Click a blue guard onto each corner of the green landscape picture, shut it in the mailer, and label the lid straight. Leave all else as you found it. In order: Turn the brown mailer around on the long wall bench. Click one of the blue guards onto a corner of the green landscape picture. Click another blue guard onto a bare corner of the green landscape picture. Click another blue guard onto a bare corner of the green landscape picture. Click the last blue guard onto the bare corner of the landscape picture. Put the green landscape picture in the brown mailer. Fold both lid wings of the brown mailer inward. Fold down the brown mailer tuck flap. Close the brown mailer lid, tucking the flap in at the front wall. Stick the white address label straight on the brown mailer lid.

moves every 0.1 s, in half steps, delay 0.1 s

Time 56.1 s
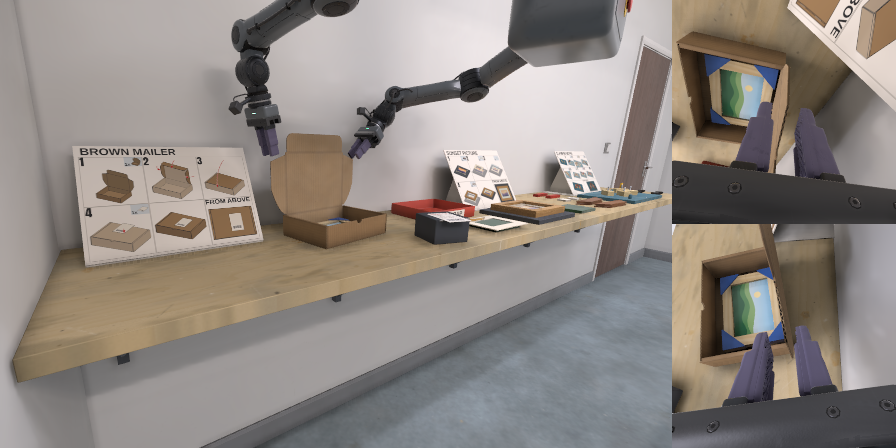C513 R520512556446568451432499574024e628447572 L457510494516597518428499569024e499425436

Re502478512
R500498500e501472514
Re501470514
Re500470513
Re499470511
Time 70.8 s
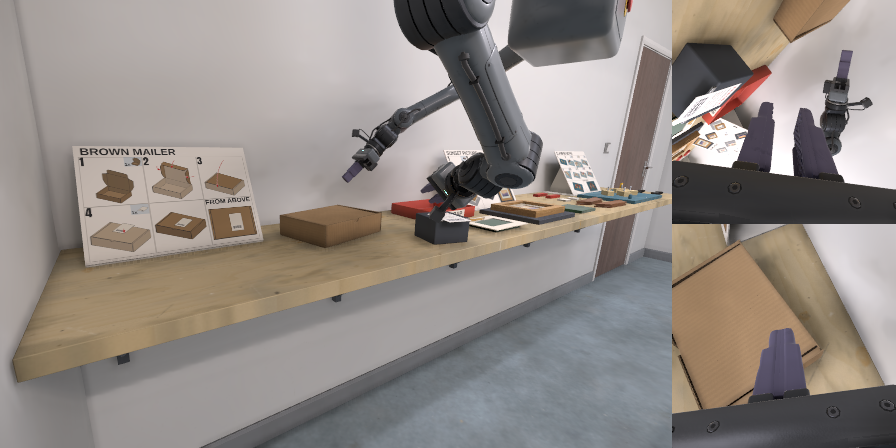C513 R512532542433569473463501593000e624447570 L566532459482529594439422512022e534462361

L594548536499502552500e599592548
L578556545497500549500e608576541
L562560547494498546500e613558537
L548558543495498541500e603544537
L526536525496498524500
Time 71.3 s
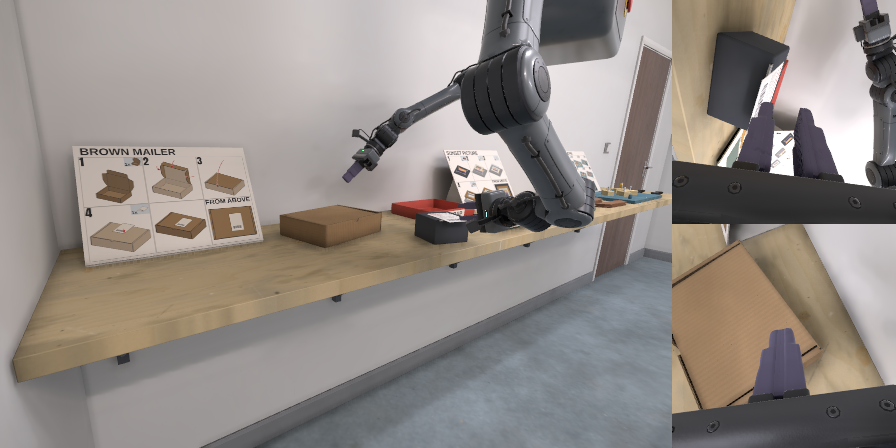C513 R512532542433569473463501593000e624447570 L590546469473519594484402515022e563485373

hold
hold
hold
hold
hold
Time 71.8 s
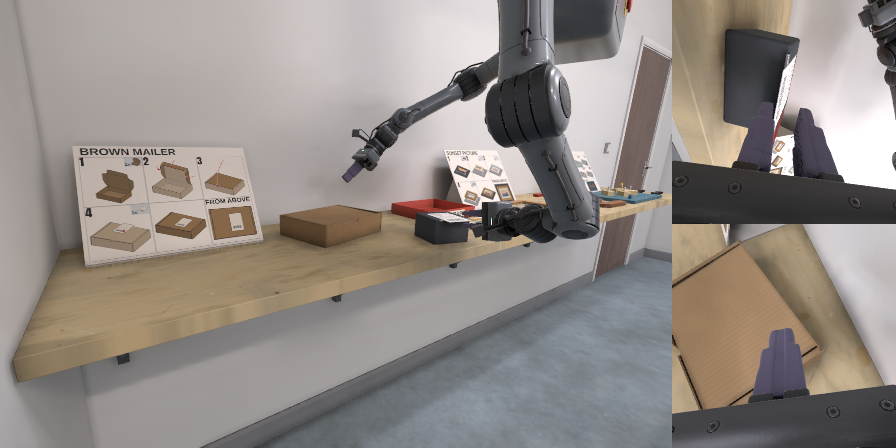C513 R512532542433569473463501593000e624447570 L594550473470517594495401516022e571488376

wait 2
L498502501
hold
L500500500
hold
L498502510
L490506529
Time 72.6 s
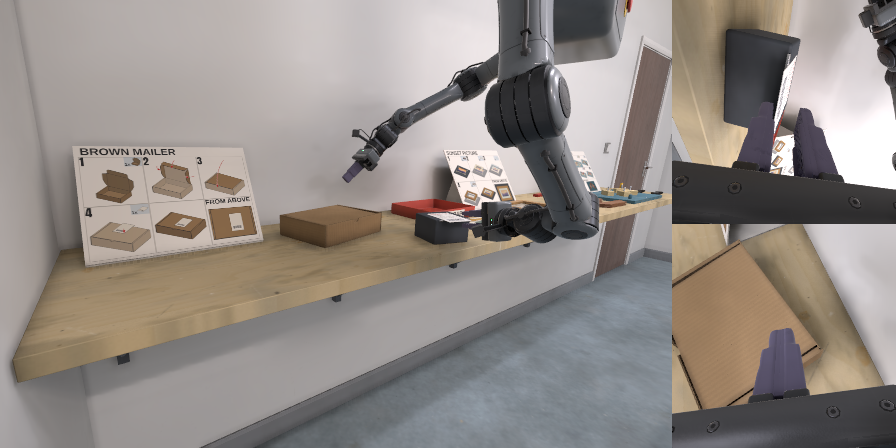C513 R512532542433569473463501593000e624447570 L593551473470517594494401516022e570488376

L486506543
L487506541
L492506528
L497504513
hold
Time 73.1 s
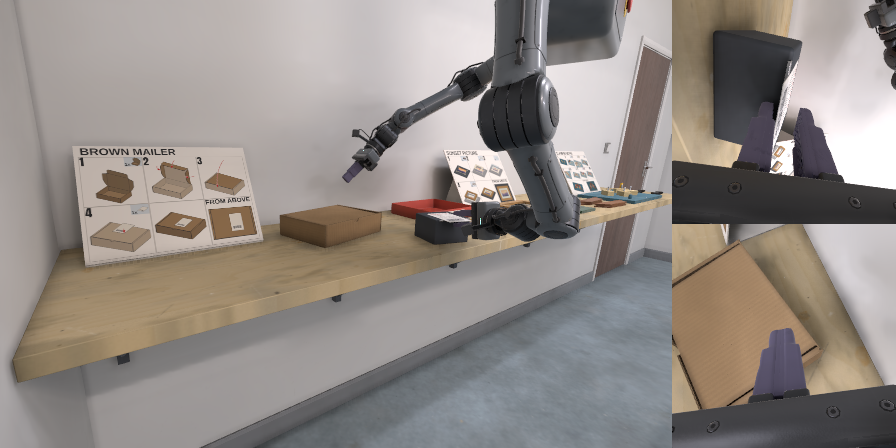C513 R512532542433569473463501593000e624447570 L591552481470517594494401516022e570490381

hold
L500500500498500501478
hold
hold
hold
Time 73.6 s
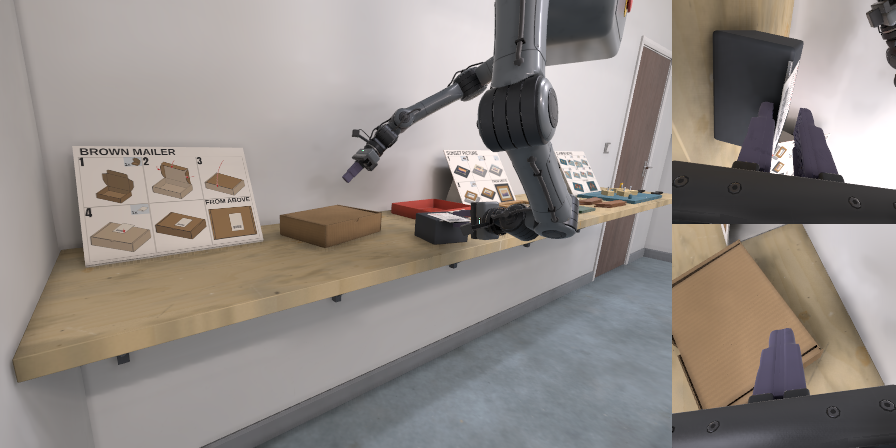C513 R512532542433569473463501593000e624447570 L591552482470518594495402517022e570490381

hold
hold
L501486494
L503464487
L506448479
